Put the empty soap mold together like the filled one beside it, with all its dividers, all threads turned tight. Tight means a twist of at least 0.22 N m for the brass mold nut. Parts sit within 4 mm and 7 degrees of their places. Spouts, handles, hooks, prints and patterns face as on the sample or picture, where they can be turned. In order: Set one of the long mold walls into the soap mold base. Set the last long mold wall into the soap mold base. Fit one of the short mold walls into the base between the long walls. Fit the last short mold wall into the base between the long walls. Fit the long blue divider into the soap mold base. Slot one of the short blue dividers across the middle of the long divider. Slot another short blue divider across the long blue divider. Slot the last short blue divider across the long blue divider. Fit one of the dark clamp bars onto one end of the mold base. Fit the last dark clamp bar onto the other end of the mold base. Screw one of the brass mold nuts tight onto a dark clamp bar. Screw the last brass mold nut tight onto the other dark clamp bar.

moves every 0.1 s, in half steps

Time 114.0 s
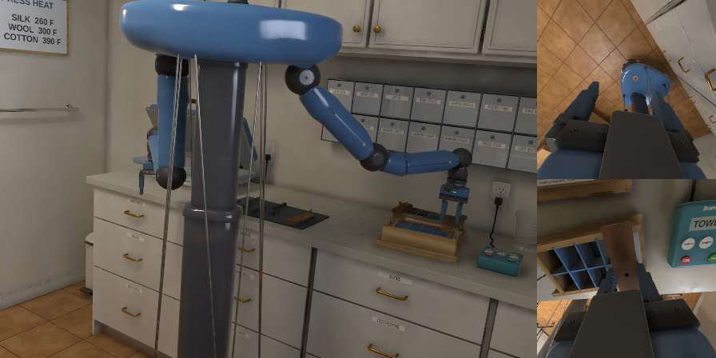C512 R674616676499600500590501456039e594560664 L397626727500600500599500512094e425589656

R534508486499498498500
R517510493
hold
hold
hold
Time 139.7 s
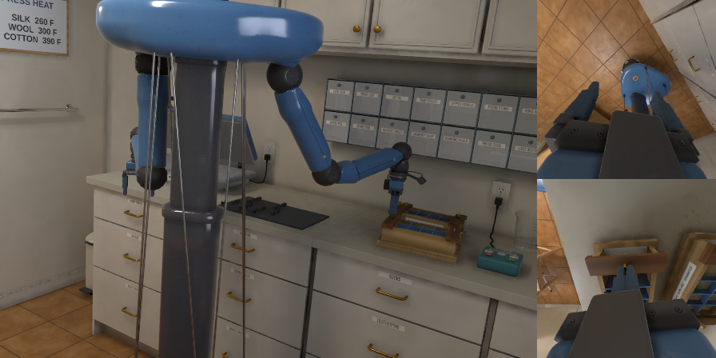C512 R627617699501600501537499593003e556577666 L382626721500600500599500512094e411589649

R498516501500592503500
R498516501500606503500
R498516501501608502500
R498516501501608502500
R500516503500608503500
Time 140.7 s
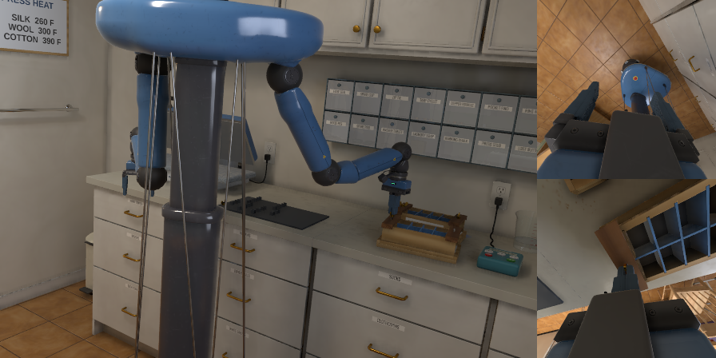C512 R626617698501600500569500427003e556577666 L382626721500600500599500512094e411589649

R502516503501608502500
R502516503501608502500
R501516502498606501500
R500514500500608503500
R500502500501608502500
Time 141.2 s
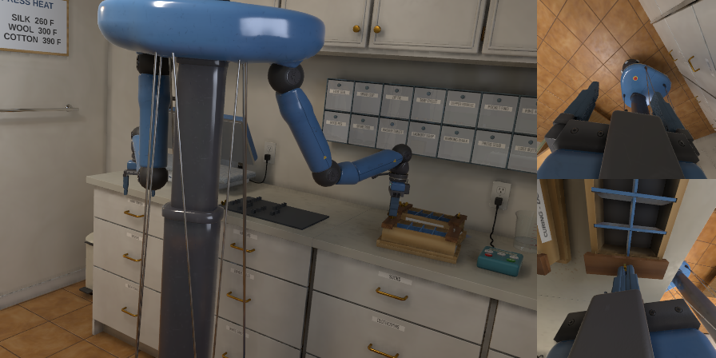C512 R627619699500600500474500403003e556577666 L383626721500600500599500512094e411589650

R500502500500606500500
R500502500500606500500
R501502502500606500500
R501502502500606500500
R501502502500606500500
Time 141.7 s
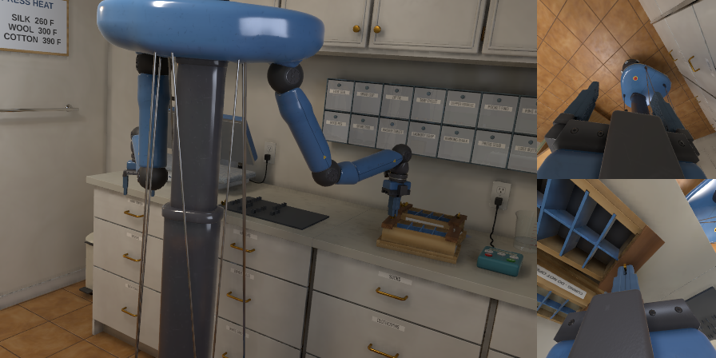C512 R627619699500600500404500471003e556577666 L383626721500600500599500512094e411589650

R501500502500606500500
R501500502500606500500
R501500502500608500500
R501500502500608500500
R501500502500598500500
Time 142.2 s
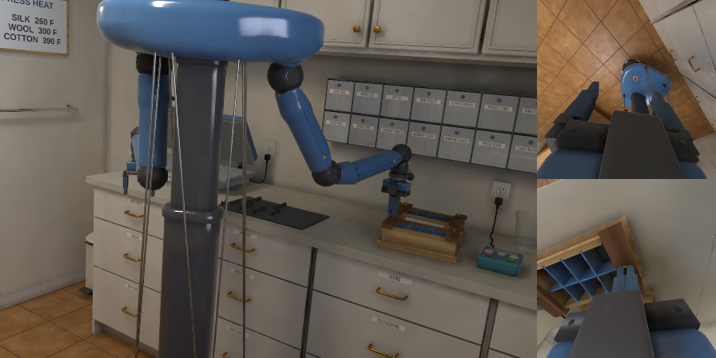C512 R626619699500600500425500566003e556577666 L383626721500600500599500512094e411589649

R501500502500560500500
R503500500500522500500
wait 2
R503500500500498500540
R503500500500498500540
R503500500500500500540
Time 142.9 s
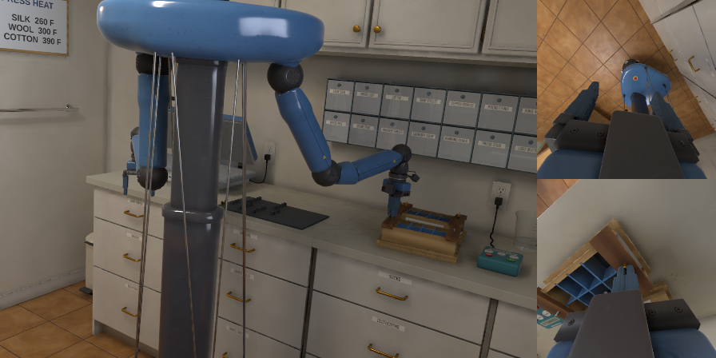C512 R626619699500600500438500578003e556577666 L383626721500600500599500512094e411589649

R503500500500500500540
R503500500500498500540
R501500502500498500530
hold
hold
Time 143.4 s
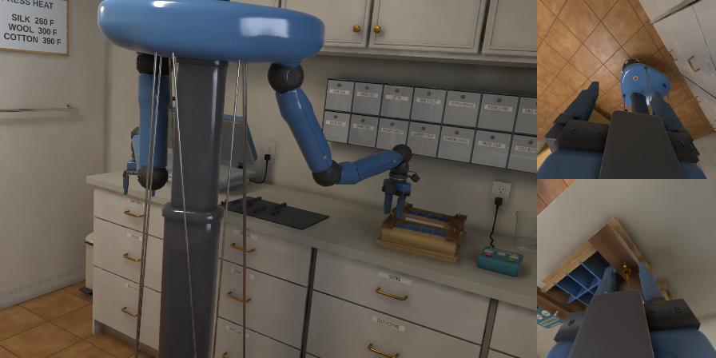C512 R627619699500600500437500578043e556577666 L383626721500600500599500512094e411589650

R499498498500492500500
R499500498500454500500
R500500500500414500500
R500500500500396500500
R500500500500392500500
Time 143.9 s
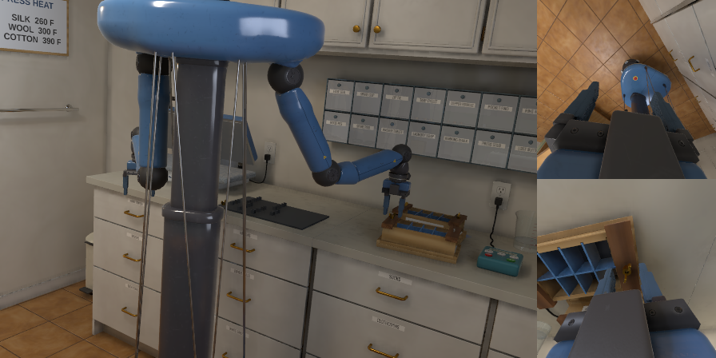C512 R627619699500600500406500534044e556577666 L383626721500600500599500512094e411589649

R500500500500392500500
R500498500500392500500
R500498500500392500500
R499500498500392500500
R499500498500390500500
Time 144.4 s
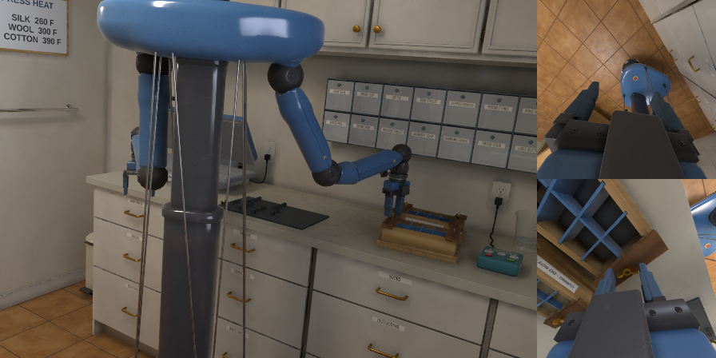C512 R627619699500600500423500437044e556577666 L383626721500600500599500512094e411589649

R500500500500390500500
R500500500500392500500
R500500500500392500500
R500498500500392500500
R500498500500392500500
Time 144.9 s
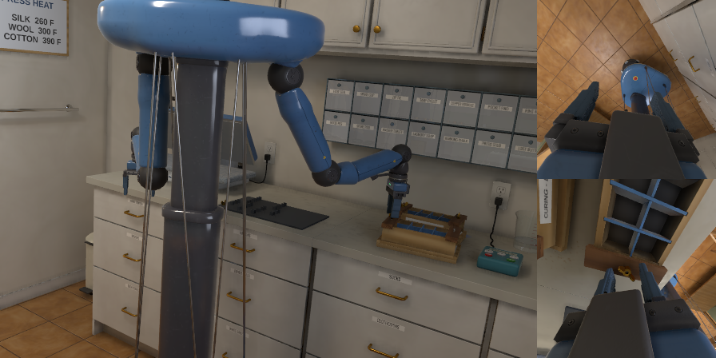C512 R627619699500600500505500400044e556577666 L383626721500600500599500512094e411589649

R500500500500392500500
R499500498500392500500
R499498498500392500500
R500498500500392500500
R500500500500392500500
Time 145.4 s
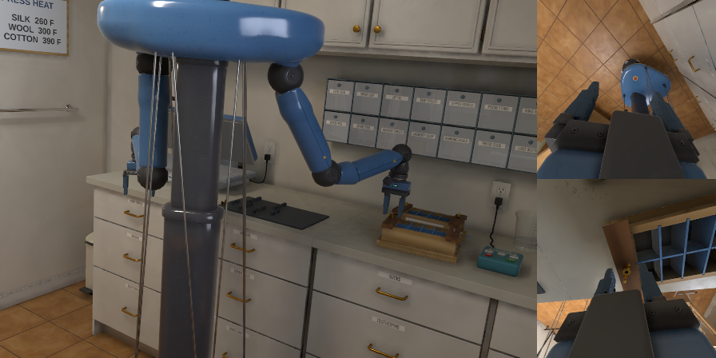C512 R627619699500600500593500463044e556577666 L383626721500600500599500512094e411589649

R500500500500392500500
R500500500500392500500
R500498500499392498500
R499498498499392498500
R499500498500392500500
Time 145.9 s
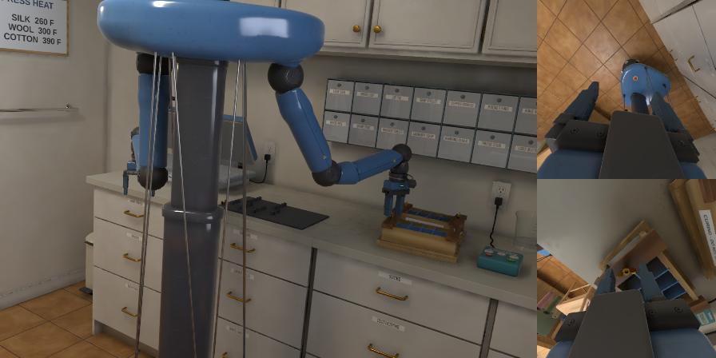C512 R627619699500600500580500561044e556577666 L383626721500600500599500512094e411589649

R500500500500392500500
R500500500500392500500
R500500500500392500500
R500500500500398500500
R500498500500438500500
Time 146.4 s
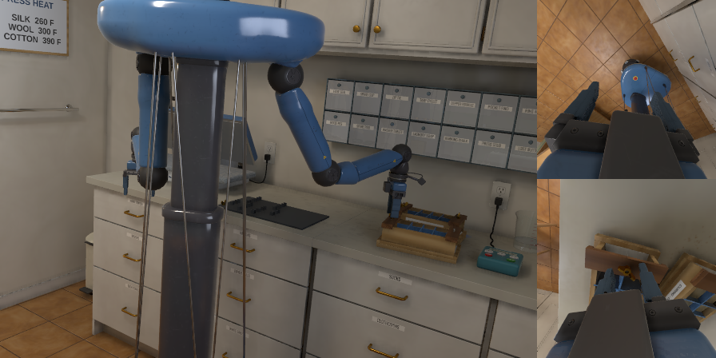C512 R627619699500600500491500600044e556577666 L383626721500600500599500512094e411589649

R498498501500478500500
hold
R499500498
R499500498500502500460
R500500500500502500460
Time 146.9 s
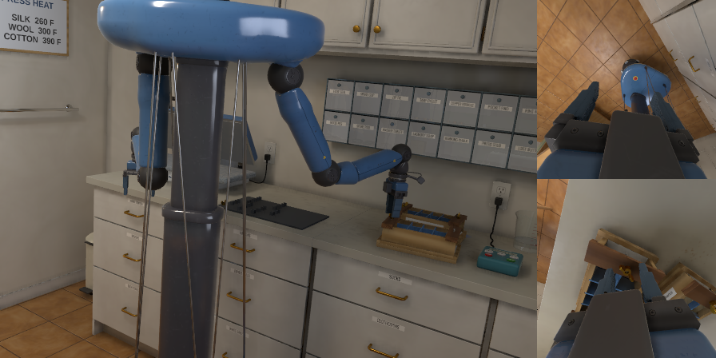C512 R626619699500600500481500598044e556577666 L383626721500600500599500512094e411589649

R500500500500500500460
hold
R500500500500500500465
hold
hold
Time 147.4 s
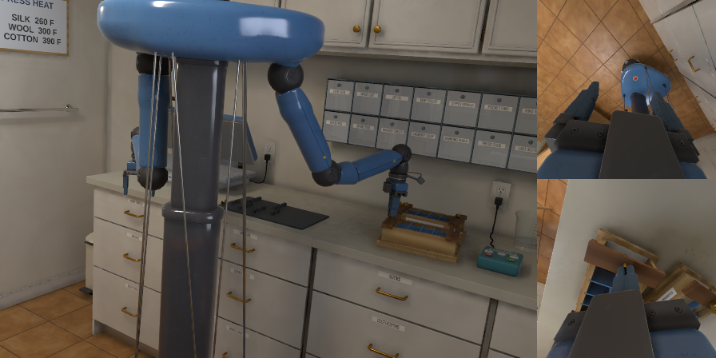C512 R627619699500600500481500598004e556577666 L383626721500600500599500512094e411589649

hold
hold
hold
hold
hold
R500498500500508500500
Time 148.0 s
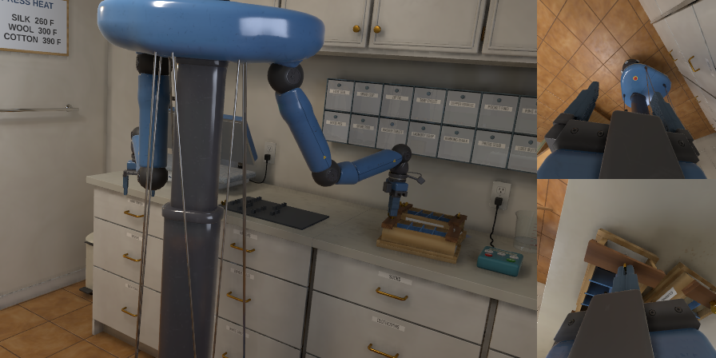C512 R627619699500600500481500598003e556577666 L383626721500600500599500512094e411589649

R500498500500546500500
R500500500500586500500
R500498500500604500500
R500498500500608500500
R500498500500608500500
